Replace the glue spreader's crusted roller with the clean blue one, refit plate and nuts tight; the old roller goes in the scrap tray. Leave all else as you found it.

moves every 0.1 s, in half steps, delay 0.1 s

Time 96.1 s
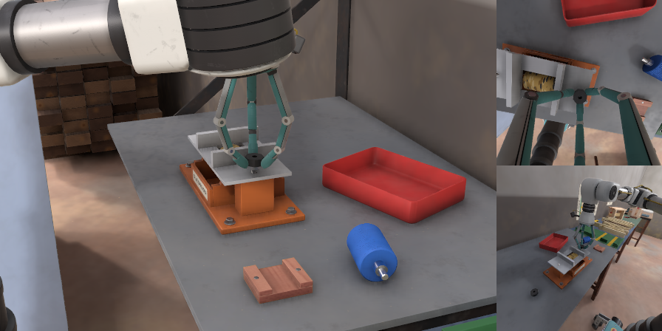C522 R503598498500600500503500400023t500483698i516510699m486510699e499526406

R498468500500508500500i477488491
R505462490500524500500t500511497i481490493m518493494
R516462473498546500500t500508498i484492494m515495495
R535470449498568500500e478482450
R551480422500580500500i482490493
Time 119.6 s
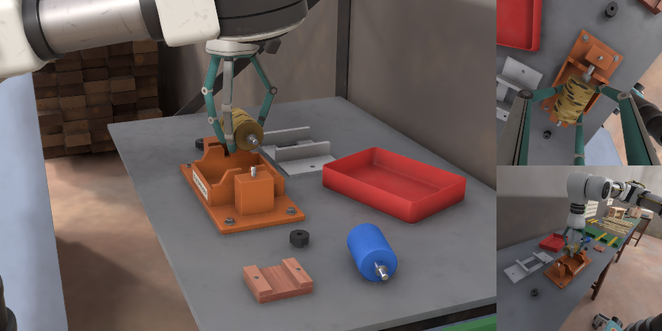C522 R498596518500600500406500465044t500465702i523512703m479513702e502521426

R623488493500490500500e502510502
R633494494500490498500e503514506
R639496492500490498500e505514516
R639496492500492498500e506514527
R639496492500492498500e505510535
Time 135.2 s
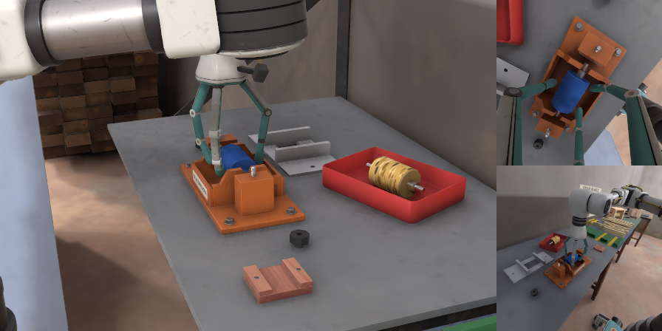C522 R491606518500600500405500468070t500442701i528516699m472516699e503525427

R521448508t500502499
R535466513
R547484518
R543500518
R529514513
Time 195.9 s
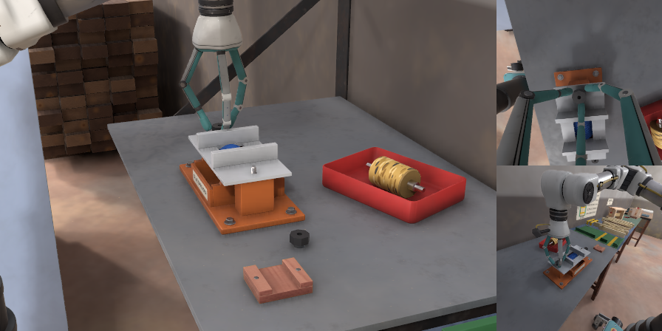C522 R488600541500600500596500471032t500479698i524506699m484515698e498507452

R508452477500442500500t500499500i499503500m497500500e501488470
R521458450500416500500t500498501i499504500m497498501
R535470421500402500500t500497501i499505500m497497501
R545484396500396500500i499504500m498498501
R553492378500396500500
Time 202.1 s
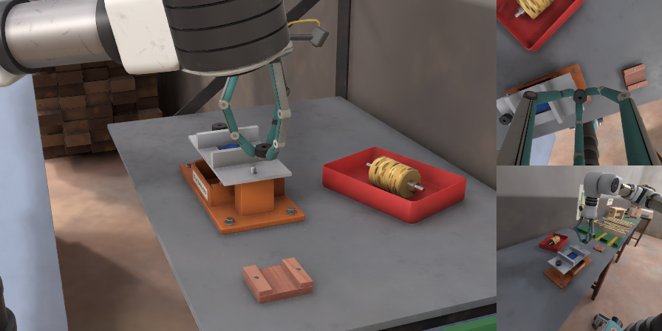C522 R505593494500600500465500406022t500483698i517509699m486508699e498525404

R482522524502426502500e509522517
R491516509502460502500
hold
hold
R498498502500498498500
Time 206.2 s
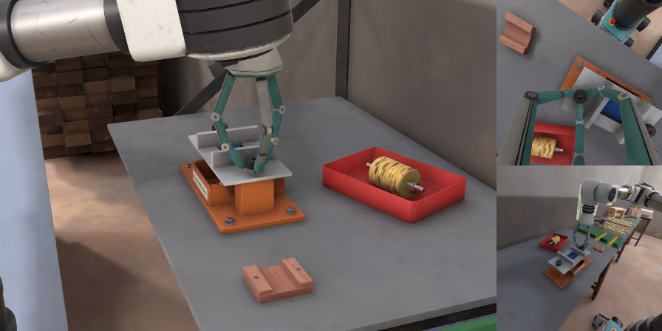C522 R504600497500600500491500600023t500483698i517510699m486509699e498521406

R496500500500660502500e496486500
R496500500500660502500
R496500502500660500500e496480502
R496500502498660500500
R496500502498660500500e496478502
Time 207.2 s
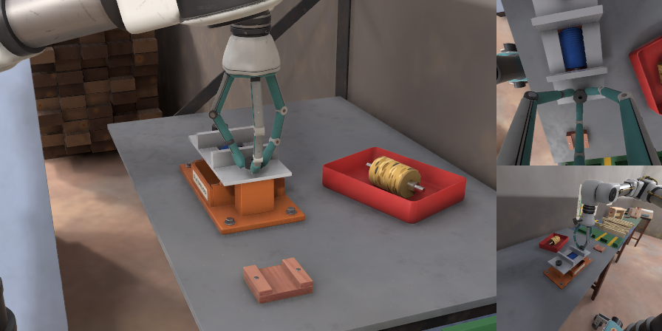C522 R503600497500600500584500446022t500483699i517510699m486509699e496513407

R498500504500610500500t501512496i476489490
R498500502500562500500
hold
hold
hold
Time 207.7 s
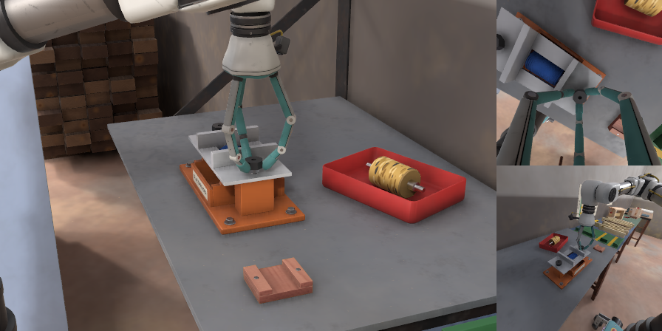C522 R503600498500600500538500408022t500483698i516510699m486508699e496512407

hold
Rt500506498i488495496m511496496
R498500502500494500500t500501500i500500501m500500501
R498500502500482500500t500499500i501500500m499501500e500496498
R498500502500462500500t500498500i501501500m499501500
R498500502500422500500t500498500i502501500m499501500
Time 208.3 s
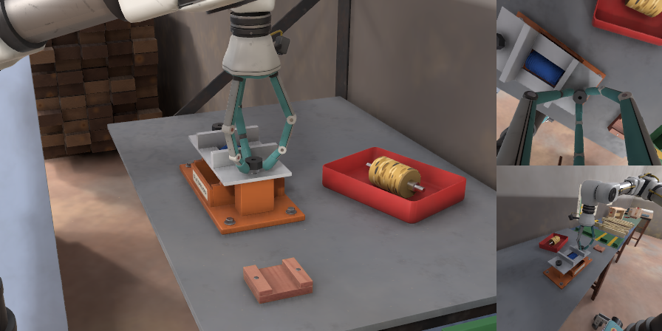C522 R503600498500600500545500411026t500481699i518511699m484509699e496511407

R498500502500384500500t500498500i502501500m498502500
R500498502500358500500t500498500i503501500m498502500e505522492
R498496500500346498500i501500500m498503500
R498496502500342498500t500498500m497502500
R498496502500340498500e504524496
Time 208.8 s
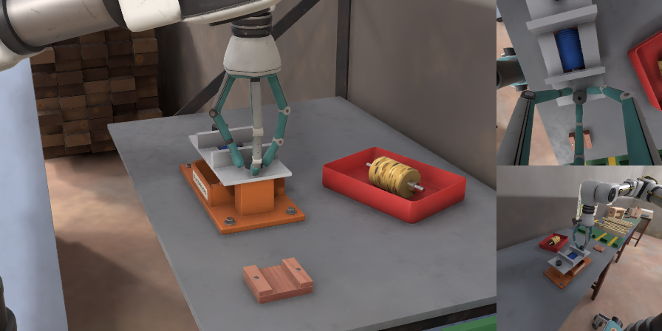C522 R503600497500600500598500482033t500478699i520512699m480511699e497515407

R498498502500340500500t500498501i501500500
R500496502500342500500e502516496
R498498500500342500500
R498498502500342500500
R498498502500340500500i502501501
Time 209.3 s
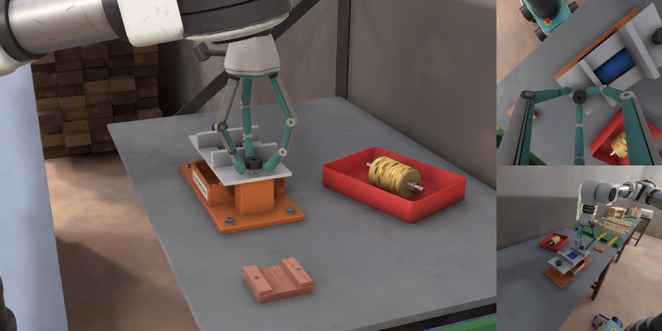C522 R503600497500600501559500580035t500476700i520512699m479512699e497519406

R498498502498340498500e504520500
R498498502500340498500
R498498502500340498500e501514494
R498498502500340500500
R498498500500342500500
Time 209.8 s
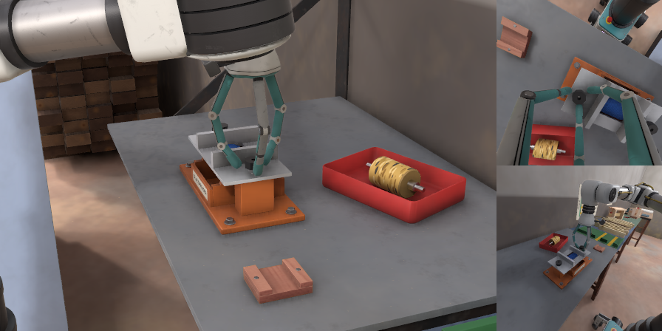C522 R503600497500600501453499588036t500476700i522513700m479512699e498523406

R498498502498342500500e502514496
R498498502500342500500
R498496502500340498500
R498496502500340498500m499501500e501516494
R498498502500340498500
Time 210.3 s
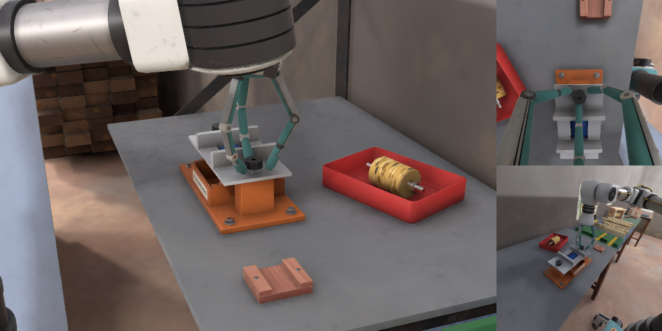C522 R503600497500600500400500497036t500476700i522513700m479512699e499526406

R498498502500340500500
R498498502500340500500e500514496
R498498500500340500500
R498498502500342498500
R498498502500350498500e500514496
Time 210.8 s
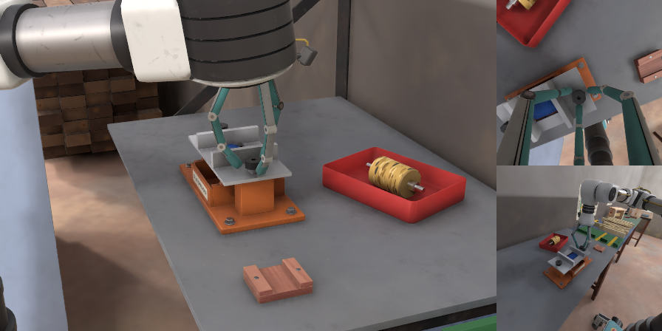C522 R503600497500600500459500409037t500476700i522513700m478512699e499529406

R498498502500390500500
hold
R498496502500476500500
hold
hold
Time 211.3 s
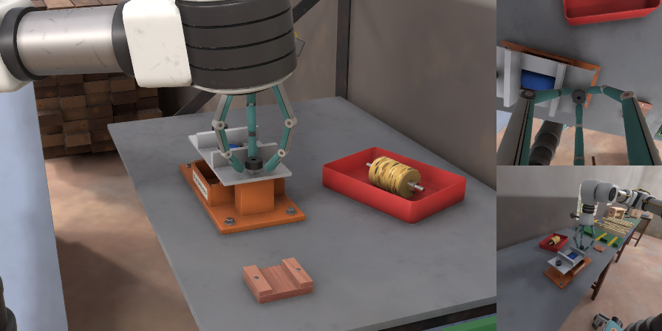C522 R503600497500600500506500400037t500476700i522513700m478512699e499530406

hold
R498498500500502500500t500505500i495497500m504498500
hold
R498498502500504500500t500505500i495497500m504498500
R498498502500508500500t500506500i495497500m504498500
R498498502498520500500t500501500i495497500
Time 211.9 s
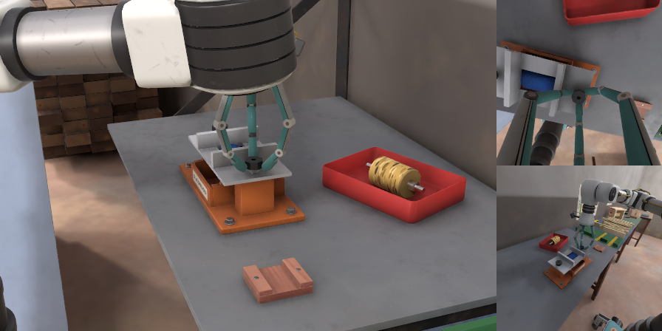C522 R503600497500600500504500400026t500481700i517510700m483510699e499530406

R498498502498538500500t500502499i498499499m501500500
R498498502500576500500t500508497i491495496m508495497
R498500502500614500500t500515495i484491493m515490494e497490494
R498498500500642500500t500518494i478488491m520487492
R498498500500654500500m520487492
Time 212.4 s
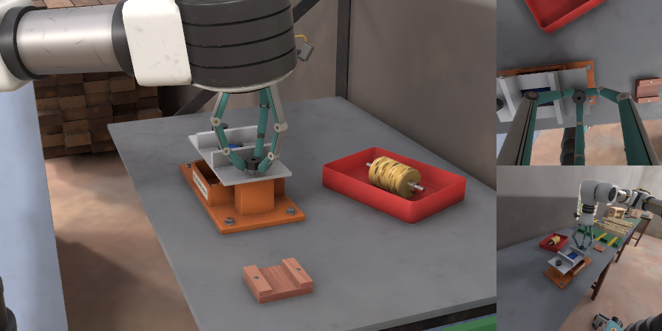C522 R503600497500600500451500413023t500482699i515509699m484510699e499528406

R498498502500658500500e497488494
R498498502500658500500i480487492m519487492
R498498502498658500500m519486492
R498498502498658500500e498486500
R498498502498660500500
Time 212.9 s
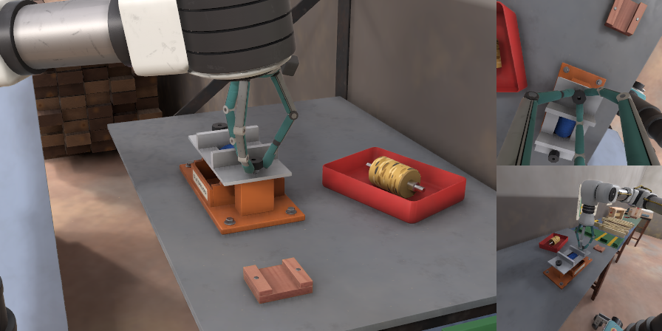C522 R503600497500600500400500505022t500483699i515509699m484510699e499526406

R498498502500660500500
R498498502500660500500e496482498
R500498502500658500500
R500498502500658500500
R500498502500660500500
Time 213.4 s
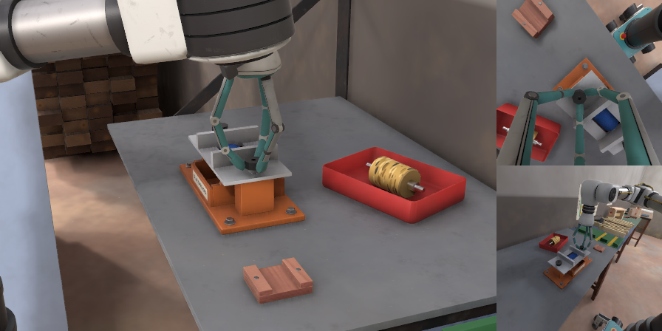C522 R503600497500600500460500592022t500483699i515509699m485510699e498522406

R500498500500660500500e496484500
R500498500500660500500
R498498500500658500500m517485492
R498498500500660500500e496484502
R498498500500660500500
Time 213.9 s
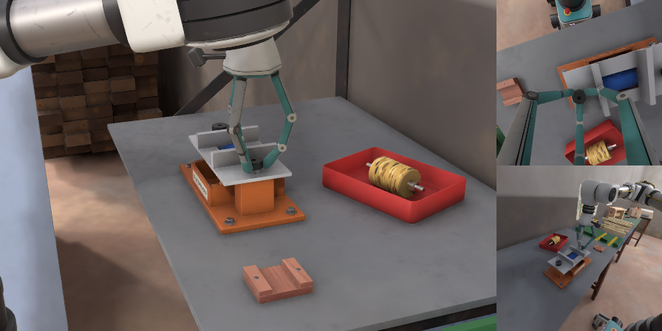C522 R503600498500600501565500576022t500483699i515509699m485510699e498519406

R498498500498660500500e496480502
R498498500500658500500
R498498500500658500500e494478499
R498498500500660500500
R498498500500660500500
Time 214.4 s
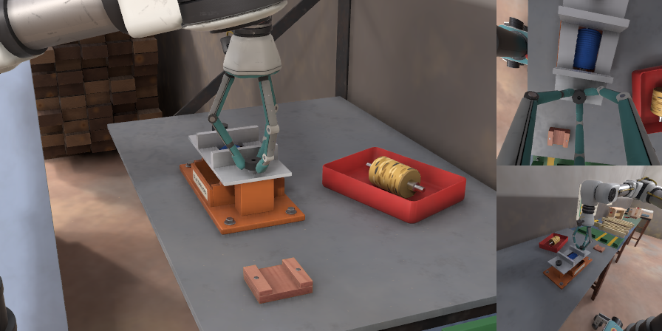C522 R503600498500600500597500475022t500482699i515509699m485510699e497515407

R498498500500660500500e494478499
R498498500500650500500
R498498500500610500500
hold
hold
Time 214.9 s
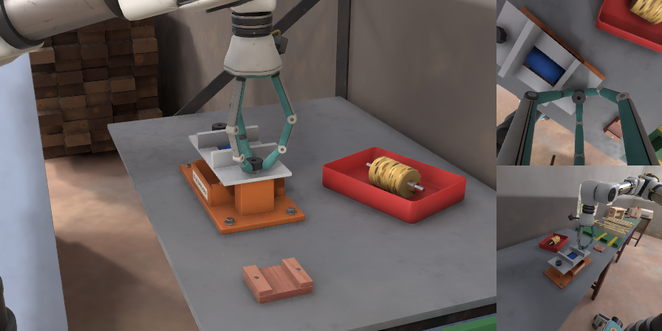C522 R504600497500600500540500408022t500482699i515509699m485509699e496511407

hold
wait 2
Rt500509498i490494497m509492497
R498498502500496500500t500501500i500500501m500500501
R498498502500484500500t500499500i501500500m499501500
R498498502500464500500t500499500i501501500m499501500
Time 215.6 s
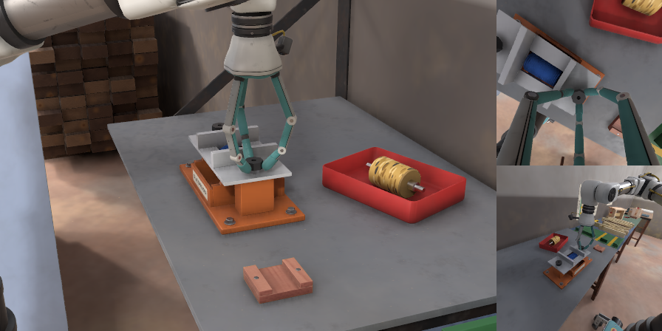C522 R504600497500600500539500408025t500481700i516509700m483510700e496511407

R498498502500424500500t500498499i501501499m499501499
R496498502500386500500t500498500i502501500m498501500e504518498
R496498502500358500500t500495500i506502500m496502500
R498498502500346500500i505502500e504520496
R498496502500342500500t500498500
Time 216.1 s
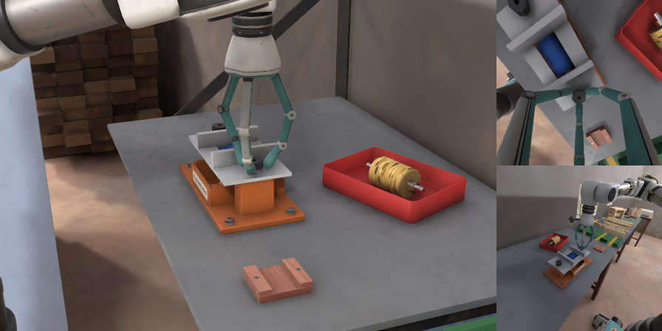C522 R503600497500600500587500450034t500476699i520511700m480511699e497515407

R498496500500342498500e503520494
R498498502500342498500
R500500502500342500500i499500500e503518492
R498500502500342500500
R496498502500340500500
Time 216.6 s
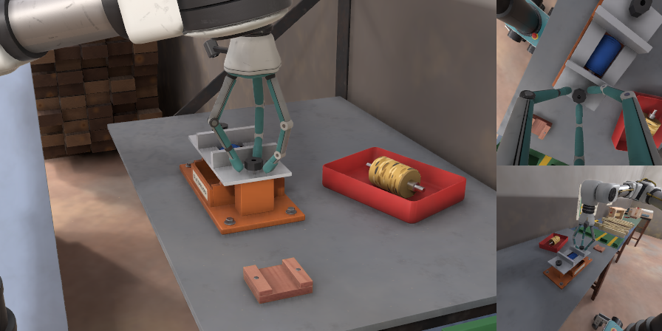C522 R504600497500600500583500555036t500475699i521513699m479512699e497518406

R496498502500340500500e503520494
R496498502500340500500i502500500
R498498502500340498500
R498498502500342498500e502520496
R498498500500342498500
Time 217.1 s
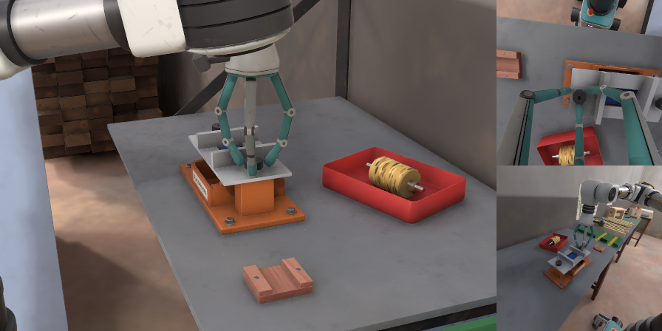C522 R503600497500600501486499599036t500475699i521512699m479512699e498522406

R498498502498342500500e502514496
R498498502500340500500
R498498502500340500500
R498498502500340500500e501514494
R498498502500340498500
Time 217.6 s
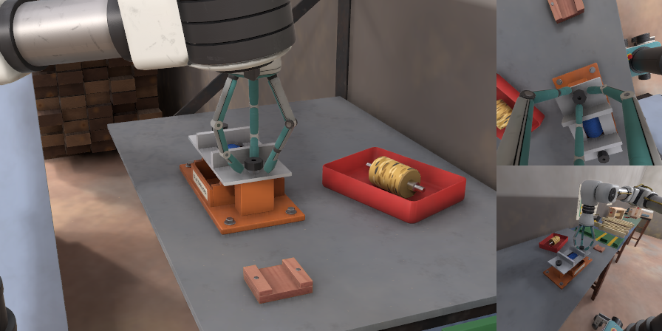C522 R503600497499600500405499531036t500475699i521512699m479511699e499526406

R498498502500340498500
R498498502500342498500e501516494
R498498502500342500500
R498498502500342500500
R498498502500340500500e500512496
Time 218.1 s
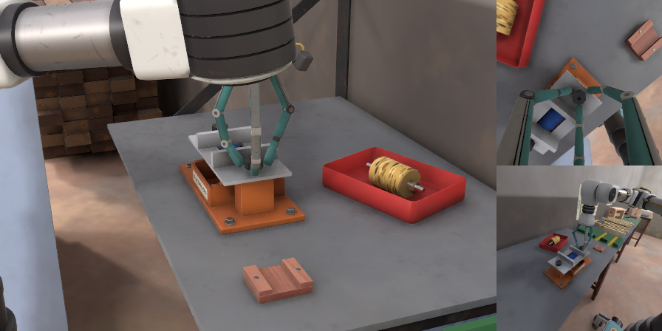C522 R503600497500600500430500429036t500475699i521512699m479512699e499528406

R498498502500348500500
R498498500500390498500
R496498502500438500500
hold
R498498502500494500500
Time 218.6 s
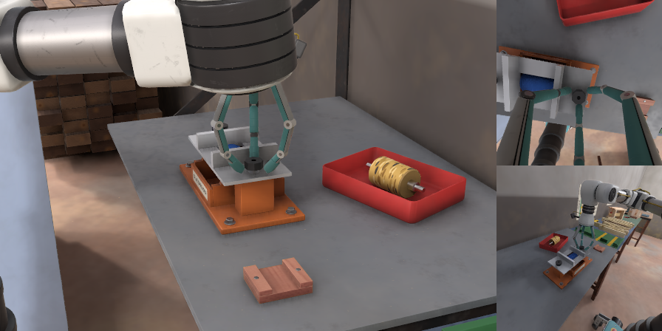C522 R503600497500600500504500400036t500475699i521512699m479512699e499530406

hold
hold
Rt500505500i496498500m504498500
R498498500500502500500
R498498502500504500500t500505500i496498500
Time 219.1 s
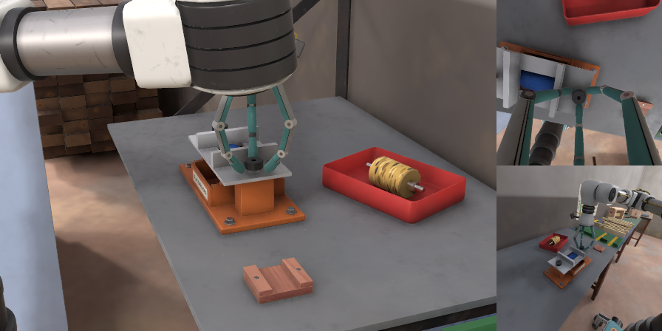C522 R503600497500600500505500400030t500479699i519511699m481510699e499530406

R498498502500508500500t500501500i496498500m504498500
R498498502500520500500i496498500
R498498500500538500500i496498500m499500500
R498498500500576500500t500504499i497498499m503498499
R498498502500614500500t500510497i490494496m511493496e498490500
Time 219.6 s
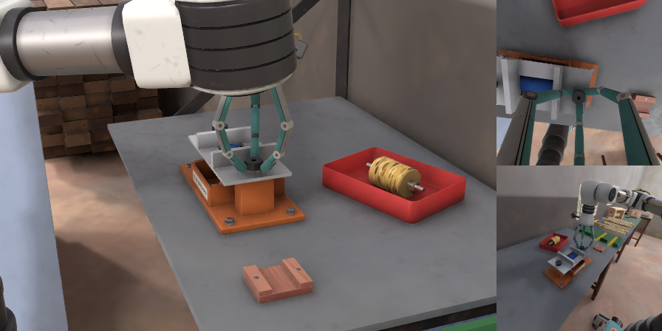C522 R504600497500600500485500401026t500479700i516509700m483510699e499530406

R496498502498640500500t500513496i486493495m516491495
R496498502498652500500m515491495
R498498502500658500500t500513496i484493494m516489494e496486496
R498496502500660500500t500514496i481492493m518488493
R498496502500660500500t500515495i479491492m520486492
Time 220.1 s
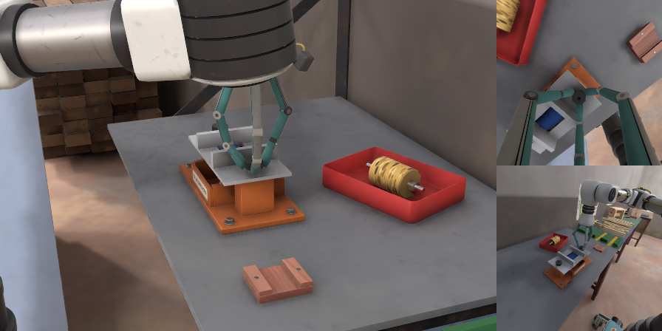C522 R503600497500600500407500463023t500482699i515508699m484510699e499527406

R498496502500658500500e496486496
R498496502500658500500
R498496502498658500500
R498496502498658500500e498484500
R500496502498660500500
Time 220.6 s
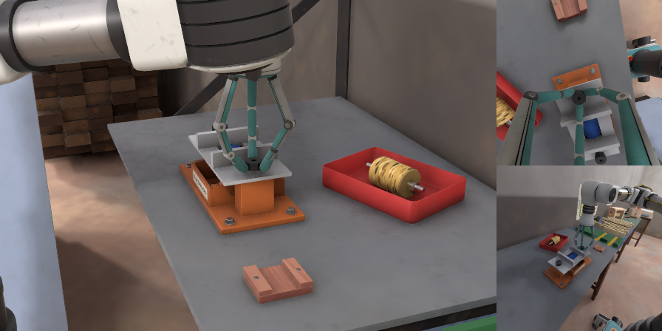C522 R503600497500600500425500566022t500482698i515508699m484510699e498524406

R500496502500660500500
R500498502500660500500e496484498
R500496500500658500500i478491492
R500496500500658500500
R500498500500658500500e494480497
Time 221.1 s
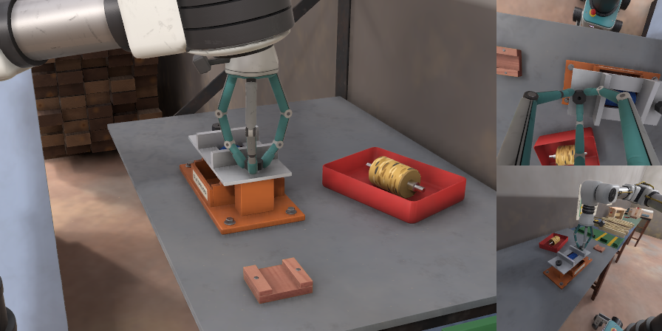C522 R503600498500600500526500596022t500482698i515508699m485510699e498521406

R500498500500660500500
R500496500498660500500i478492491m519485491
R500498500498660500500
R500496498498658500500e496484498
R500496498500658500500
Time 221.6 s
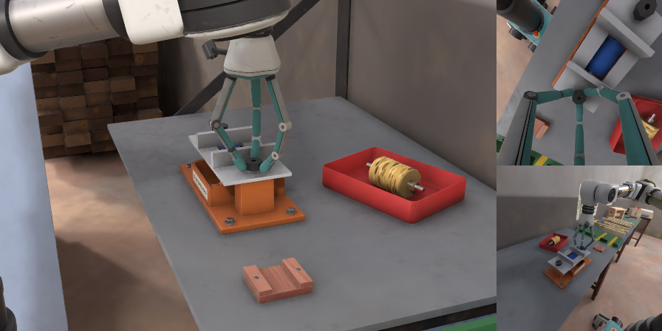C522 R503601498500600500598500519022t500482699i515508699m485509699e497517407

R498496498500658500500i478493492e494480499
R498496498500660500500
R498496498500660500500e492474501
R496498498500652500500
R496496498500610500500
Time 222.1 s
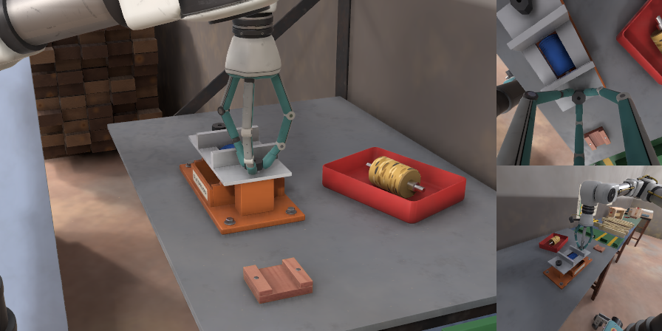C522 R504600498500600500561500421022t500482699i514508699m484509699e496512407

hold
hold
R496496500498506500500
hold
hold
